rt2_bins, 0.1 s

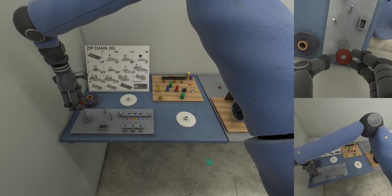R 618 281 145, -1 0 -100, -100 -7 1, 34, tips 0 -29 177, 15 28 178, -15 27 178. Base. Head -5 43. Camera 139 -7 595, 73 -7 -68, -9 -100 0

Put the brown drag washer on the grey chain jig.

0 128 128 128 128 128 128 222 128 128 128 128 128 128 128 128 128 128 128 128 128 128
